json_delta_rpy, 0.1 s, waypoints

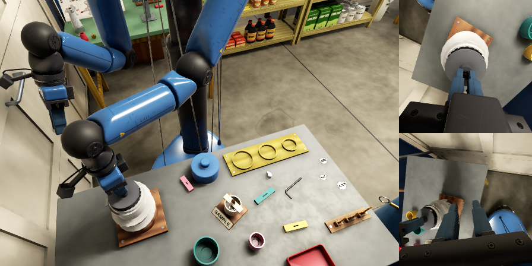R 404 -298 1135, 41 -11 -90, -70 -68 -24, 27. L 534 -124 1042, 0 0 -100, 77 64 0, 11. Base. Camera 779 124 1620, -60 -6 -80, -6 100 -3

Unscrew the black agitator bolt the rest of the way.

{"right": {"position": {"x": -0.3, "y": -0.2, "z": -0.5}, "rotation": {"roll": 0.2, "pitch": -0.1, "yaw": -0.4}}, "left": {"position": {"x": -0.1, "y": 0.0, "z": 0.0}, "rotation": {"roll": -0.1, "pitch": 0.0, "yaw": -0.3}, "grip": 0.42}, "base": {"forward": 0.2, "left": 0.0, "turn_left": 0.0}}
